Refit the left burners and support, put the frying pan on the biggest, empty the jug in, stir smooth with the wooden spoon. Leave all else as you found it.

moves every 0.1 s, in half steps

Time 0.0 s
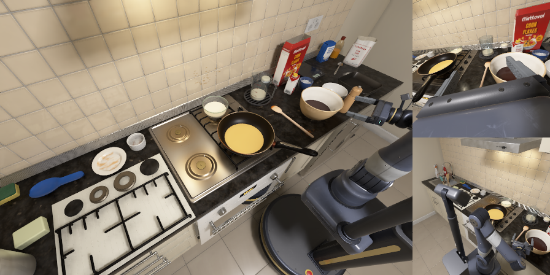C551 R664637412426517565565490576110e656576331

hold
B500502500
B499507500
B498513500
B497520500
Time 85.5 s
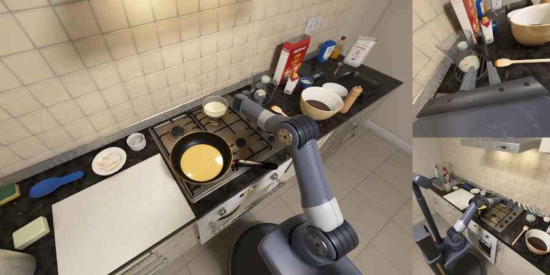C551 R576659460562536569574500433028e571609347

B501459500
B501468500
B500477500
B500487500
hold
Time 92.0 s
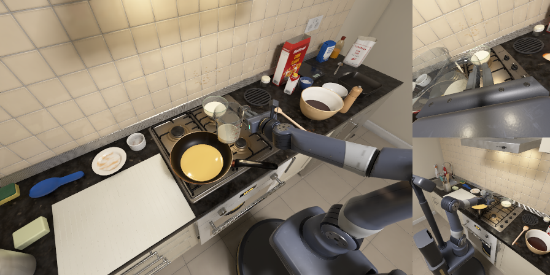C551 R540633398465534587593499538009e613575292

R497496503508496483500
R496496501510496479500
R493494502512494473500
R490488502515492470500
R486478500514492469500
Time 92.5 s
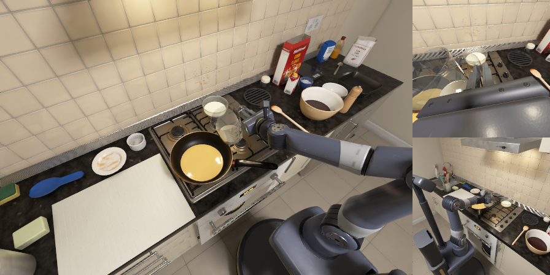C551 R538631398469533589586471541009e611576293

R480470497514492469500
R476468496517492469500
R473470493518492470500
R472474492518492470500
R467478490518492470500
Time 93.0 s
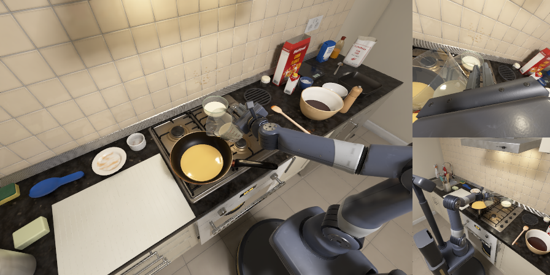C551 R531624397472527592569439539009e609576295

R463482489518492470500
R460484486518494470500
R460490484518494470500
R459494482519492471500
R466496483517492474500
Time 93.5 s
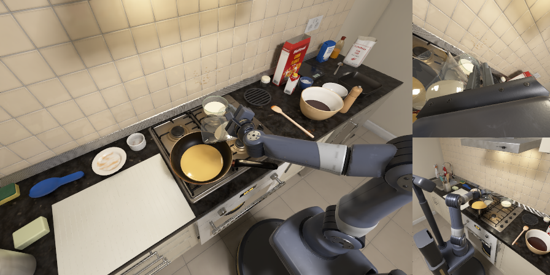C551 R519621393473518595546416529009e602577298

R472498486512494479500
R477498489511496483500
R481500490511496486500
R483502489511496486500
R483502489511496486500
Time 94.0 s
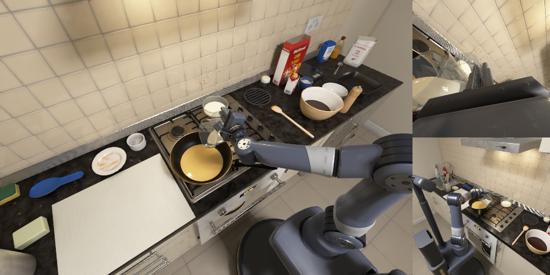C551 R513622389473512595530407521009e597577299

R483502489510496484500
R483502489510496484500
R483500489510498487500
R483500489510498487500
R481500487511498486500
